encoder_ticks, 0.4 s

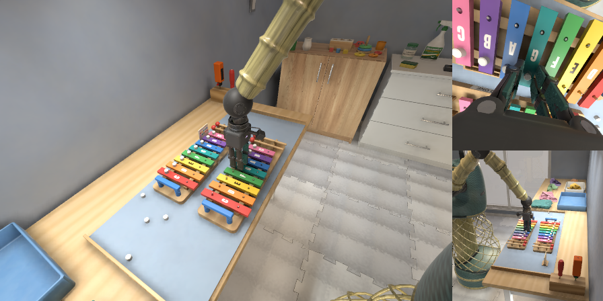R joints 132 13 19 110 -45 -33 37, 691 -150 72, -1 0 -100, -13 99 0, 24. Torso joints 593. Base. Camera 371 293 581, 50 -58 -64, -78 -62 -5
3547,2195,2266,3305,1532,1672,2467,24,593,0,0,2048

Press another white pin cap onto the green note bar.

3566,2178,2299,3288,1567,1632,2466,29,593,0,0,2048
